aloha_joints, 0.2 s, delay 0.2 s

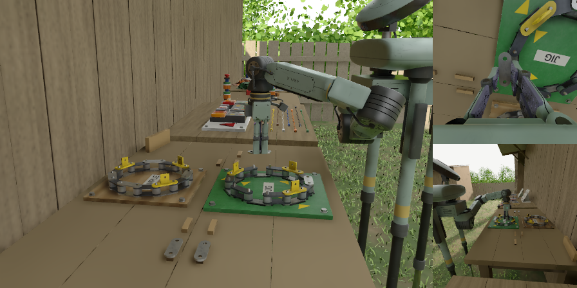R joints -84 108 65 118 62 103 136, 573 130 100, -1 0 -100, -4 100 0, 23. Torso joints 575. Base. Camera 705 1310 412, 0 -97 -25, -100 0 0
[-1.470, 1.877, 1.143, 2.065, 1.082, 1.789, 2.382, 0.19, 0.575, 0.000, 0.000, 0.000]

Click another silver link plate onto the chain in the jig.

[-1.536, 1.837, 1.167, 2.096, 1.131, 1.769, 2.415, 0.12, 0.576, 0.000, 0.000, 0.000]
